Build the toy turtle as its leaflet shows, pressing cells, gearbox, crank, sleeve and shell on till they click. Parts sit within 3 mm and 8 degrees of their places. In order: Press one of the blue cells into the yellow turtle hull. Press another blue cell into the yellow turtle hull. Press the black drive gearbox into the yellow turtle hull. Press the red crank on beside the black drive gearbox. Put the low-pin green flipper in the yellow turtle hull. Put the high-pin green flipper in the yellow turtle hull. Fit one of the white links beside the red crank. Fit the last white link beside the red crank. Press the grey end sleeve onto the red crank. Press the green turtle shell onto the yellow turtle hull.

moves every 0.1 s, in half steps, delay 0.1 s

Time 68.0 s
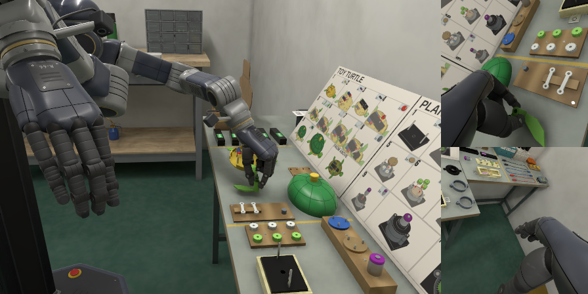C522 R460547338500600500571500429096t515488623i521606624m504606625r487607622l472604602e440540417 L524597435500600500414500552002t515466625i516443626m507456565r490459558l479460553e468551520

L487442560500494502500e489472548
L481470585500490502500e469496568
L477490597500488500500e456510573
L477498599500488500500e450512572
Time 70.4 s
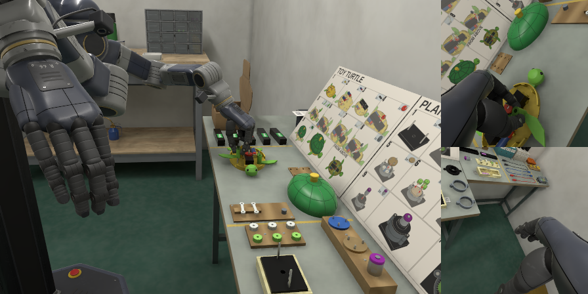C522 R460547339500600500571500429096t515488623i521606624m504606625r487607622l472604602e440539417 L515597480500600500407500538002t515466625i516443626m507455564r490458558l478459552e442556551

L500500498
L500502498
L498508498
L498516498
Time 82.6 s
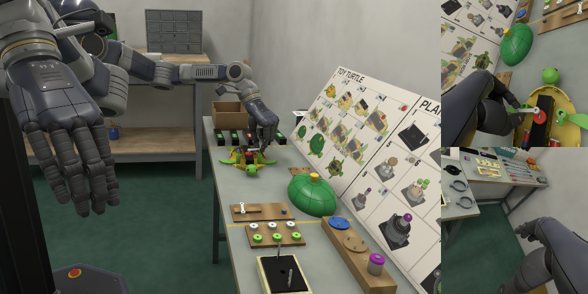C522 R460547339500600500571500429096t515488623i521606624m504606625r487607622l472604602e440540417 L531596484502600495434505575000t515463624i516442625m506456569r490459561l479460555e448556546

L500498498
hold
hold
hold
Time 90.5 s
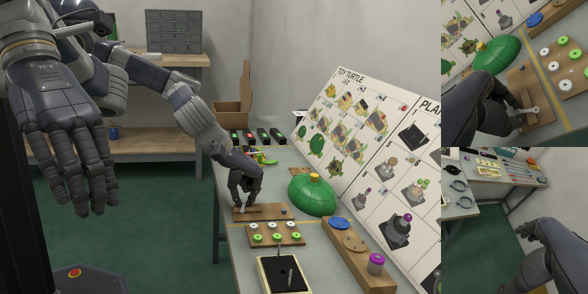C522 R460547338500600500571500429096t515488623i521606624m504606625r487607622l472604602e440539417 L515603419500600500403500477000t515465625i516443626m506456575r490460566l478461560e471555489

Lm500500497r500500497
L498500500t501494498i501506498m500500497l501500497
Lm500500497r500500497
Lt500494499m500500497l501499498
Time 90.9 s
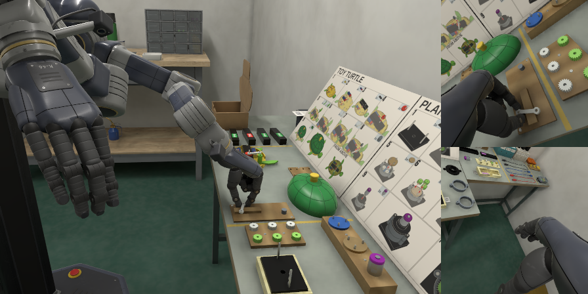C522 R460547338500600500571500429096t515488623i521606624m504606625r487607622l472604602e440540417 L515603418500600500403500477000t515465624i516445626m506456572r490460564l479461557e471555489

hold
L498496500i501505499m500500498r500499498l500499498
L498474504
L499450508500502500500e511474509
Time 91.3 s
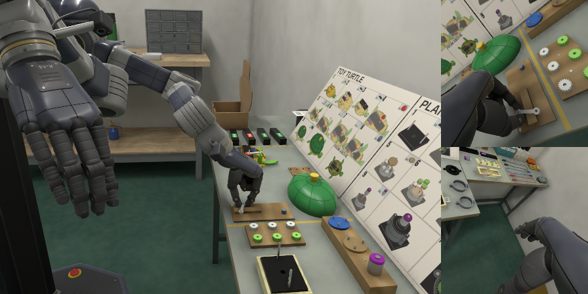C522 R460547338500600500571500429096t515488623i521606624m504606625r487607622l472604602e440540417 L515603418500600500403500477000t515465625i516444626m506456569r490459561l479460555e471555489

L503430526500510500500e514468533
L503426544500522500500e511474561
L505450564500540498500e501490597
L509480577500556498500e486504622
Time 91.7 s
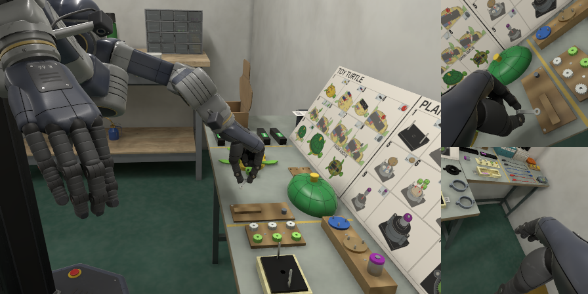C522 R460547338500600500571500429096t515488623i521606624m504606625r487607622l472604602e440539417 L516589425501600500401500489000t515465625i517444626m506456568r490459561l479459555e473549497

L510498583498562500500e468514628
L510500583498562500500e458514622
L508498584498562498500e450508610
L508500584498564498500
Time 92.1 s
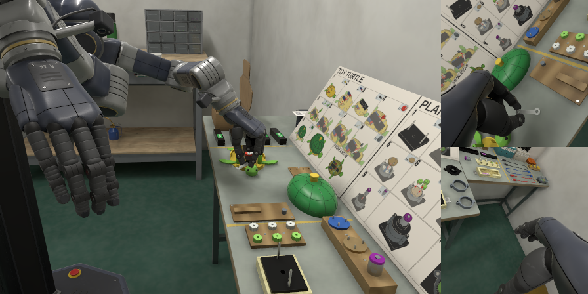C522 R460547339500600500571500430096t515488623i521606624m504606625r487607622l472604602e440539417 L518588443501600499406501535000t515465625i517444626m506456568r490459561l479459555e467551523

L509500581498564500500
L510500583498562500500
L510498583498562498500
L509498581498564498500
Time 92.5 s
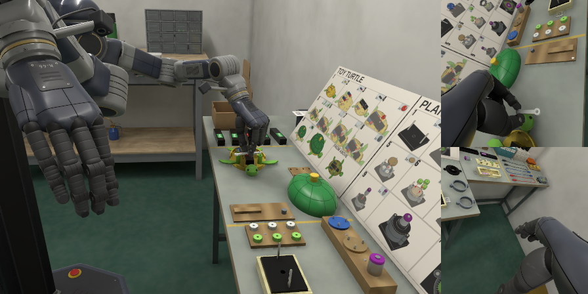C522 R460547339500600500571500429096t515488623i521606624m504606625r487607622l472604602e440539417 L520588462501600497432503573000t515465625i517444626m506456568r490459561l479459555e455552541

L509498579498564500500t502495498
L508500574498560500500
L504508556498544498500
L502516534500526500500
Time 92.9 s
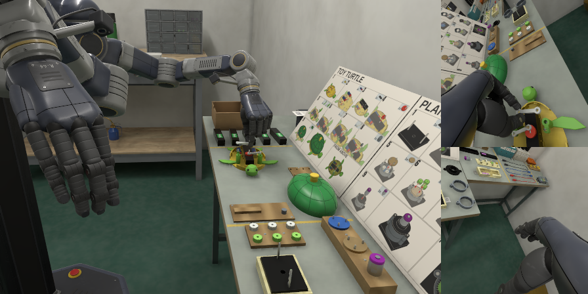C522 R460547339500600500571500429096t515488623i521606624m504606625r487607622l472604602e440539417 L522589478499600495470505595000t516465624i517444626m506456568r490459561l479459555e452553544

L500512516500512500500e506494497
Le504492500
hold
L498498498502500500500
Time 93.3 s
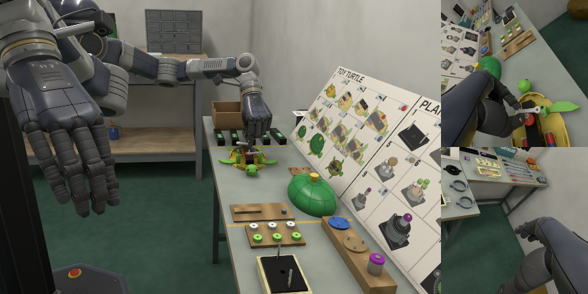C522 R460547339500600500571500429096t515488623i521606624m504606625r487607622l472604602e440539417 L523591482499600494478506597000t516465624i517444626m506456568r490459561l479459555e452552544

L498502498
L500512498502498500500
L500524498500494500500
L498520498
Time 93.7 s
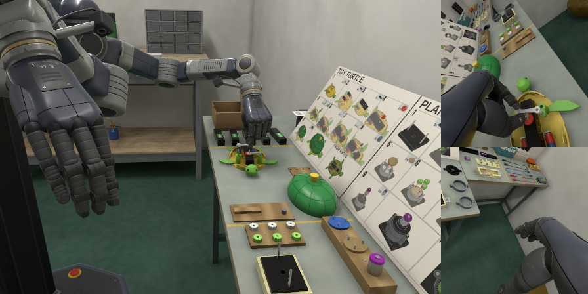C522 R460547339500600500571500429096t515488623i521606624m504606625r487607622l472604602e440539417 L523593481499600495477505597000t516465624i517444626m506456568r490459561l479459555e452553544

L498510498
L498502498
L496500498
hold
